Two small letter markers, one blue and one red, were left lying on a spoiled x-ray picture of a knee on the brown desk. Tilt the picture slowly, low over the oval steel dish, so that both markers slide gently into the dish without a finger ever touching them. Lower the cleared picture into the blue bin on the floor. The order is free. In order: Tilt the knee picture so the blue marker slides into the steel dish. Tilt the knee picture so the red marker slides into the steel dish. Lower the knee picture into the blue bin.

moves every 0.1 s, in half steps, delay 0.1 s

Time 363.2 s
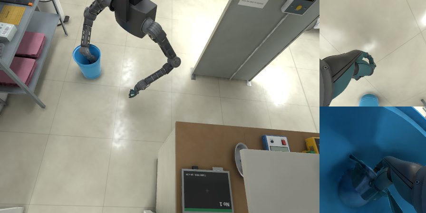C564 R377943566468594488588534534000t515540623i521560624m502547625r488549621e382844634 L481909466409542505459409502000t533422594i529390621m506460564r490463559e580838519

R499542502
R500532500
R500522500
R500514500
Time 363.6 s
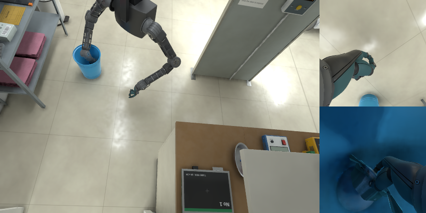C564 R377951567468594488588534534000t515540623i521560624m502547625r488549621e384846631 L481909466409542505459409502000t533422594i529390621m506460564r490463559e580838519

R499506502500502500500
hold
hold
R500506500t499504498m502495497
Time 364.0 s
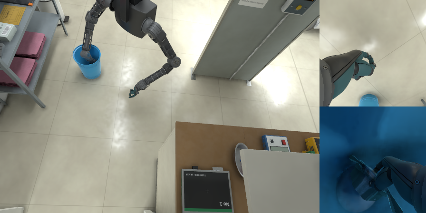C564 R377953566468594488588534533000t515540623i521560624m502547625r488549621e385847630 L481909466409541505459409502000t533422594i529390621m506460564r490463559e580838519

R500512500t501500500i500500501m500499500
R501516498t500498500i500502500m500502500r500502500
R501514498t500496500i500505500m499504500r500505500
R500510500t499488501i500512500m498518501r500517500
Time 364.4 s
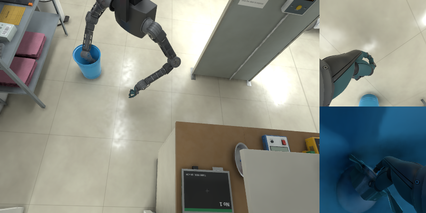C564 R377955567468594488588534533002t516538623i521561625m502549626r488549621e385848629 L481909466409542505459409502000t533422594i529390621m506460564r490463559e580838519

Rt499474501i500523501m499535500r500527501
Rt499469501i500530501m499533500r498530501
Rt500477500i500521500m501521499r499520501
Rt500488500i500508499m503511498r501512500
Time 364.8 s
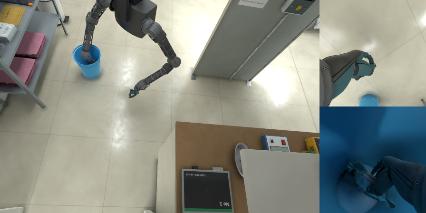C564 R377956567468594488588534533059t515511624i521588626m501582626r487579623e386848629 L481909466409541505459409502000t533422594i529390621m506460564r490463559e580838519

Ri500498500m503505499r501508499
Rr501506499
hold
hold
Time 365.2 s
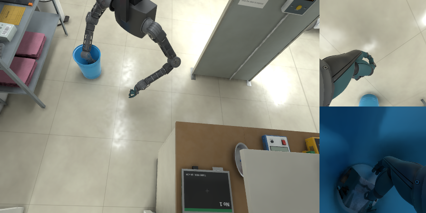C564 R377956567468594488588534533070t515504624i521590626m504589625r487589622e386848629 L481909466409541505459409502000t533422594i529390621m506460564r490463559e580838519

hold
R500496500
R500488500
R500478500
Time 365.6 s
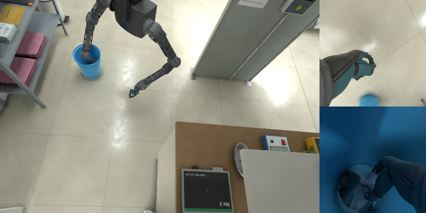C564 R377956567468594488588534533070t515504624i521589626m504589625r487590622e386848629 L481909466409541505459409502000t533422594i529390621m506460564r490463559e580838519

R500470500
R500458500
R500446500
R500434500
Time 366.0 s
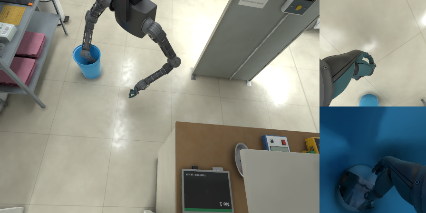C564 R377950567468594488588534533070t515504624i521589626m504589625r487590622e384846632 L481909466409541505459409502000t533422594i529390621m506460564r490463559e580838519

R500426500
R499416502
R500412500
R500410500
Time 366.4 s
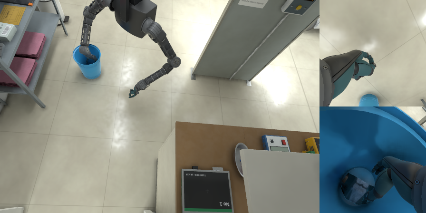C564 R377935566468594488588535533070t515504624i521589626m504589625r487590622e379840639 L481909466409541505459409502000t533422594i529390621m506460564r490463559e580838519

R498410499
R498408499e479470522
R500408500
R500410503
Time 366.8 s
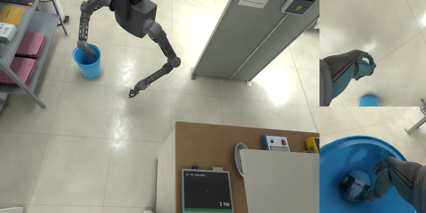C564 R377913566468594488588535533070t515504624i521589626m504589625r487590622e373832645 L480909466409541505459409502000t533422594i529390621m506460564r490463559e581838518

R499410502
R498412499
R498416499
R500428500
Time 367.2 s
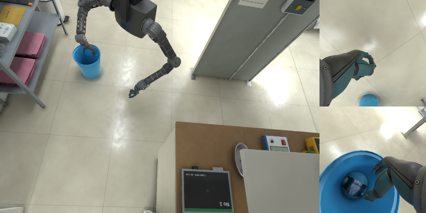C564 R377895567468594488588535533070t515504624i521589626m504589625r487590622e368824647 L480909466409541505459409502000t533422594i529390621m506460564r490463559e581838518

R500440500
R500460500
R500476500
R500490500
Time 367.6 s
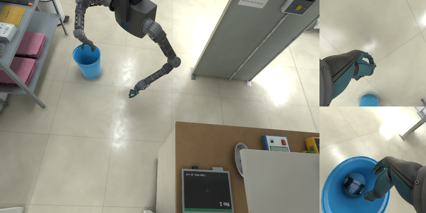C564 R377884567468594488588535533070t515504624i521589626m504589625r487590622e366821648 L481909466409541505459409502000t533422594i529390621m506460564r490463559e581838518

R500496500
hold
R500500500500498500500
hold
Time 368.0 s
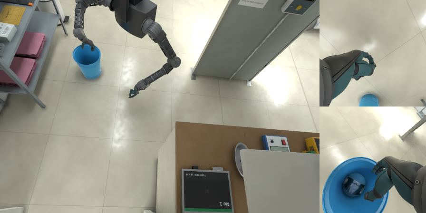C564 R377883567468594488588534533070t515504624i521589626m504589625r487590622e366821648 L481909466409541505459409502000t533422594i529390621m506460564r490463559e581838518

hold
R494500495t500505500i500496500m500495500r500495500
R486500489
R473500480501500498500
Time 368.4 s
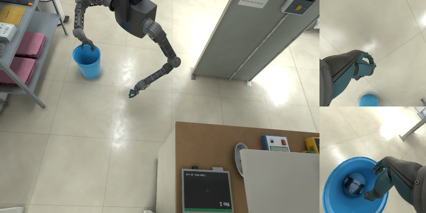C564 R376883566468594488588534533066t515506624i521587626m504587625r487588622e366821648 L481909466409542505459409502000t533422594i529390621m506460564r490463559e581838518

R460502470502498497500t500504500i500499500m500499500
R449502462503494492500t500508500i500497500m500498500
R441504456507490488500t500500501i500499500m499500500
R438508456509486484500t500498500m499500500
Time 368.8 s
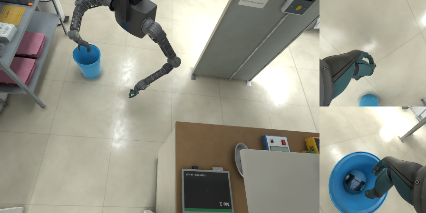C564 R366883559473596489588529538056t515513624i521584626m504584625r487585622e365825638 L481909466409542505459409502000t533422594i529390621m506460564r490463559e581838519

R441512456512484481500m500501500
R447514460513482480500e485502419
R454518465513482480500e483490420
R456524472513482480500e486486422
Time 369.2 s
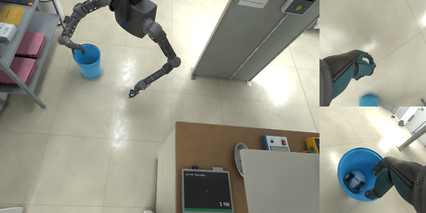C564 R355886551489599496586512550060t515509624i521584626m504584625r487585622e362827622 L481909466409542505458409502000t533422594i529390621m506460564r490463559e581838519

R464532475512482477500e493490420
R471544478511482478500e497488418
R476556482510484483500e502488417
R482564487507490490500e504488431
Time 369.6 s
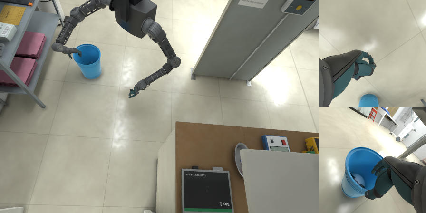C564 R349895547505600504579494561060t515509624i521584626m504584625r487585622e361824605 L481909466409542505459409502000t533422594i529390621m506460564r490463559e580838519

R488564493e508498449
R493556500e512508467
R499550502500500500500e516512475
R500540500
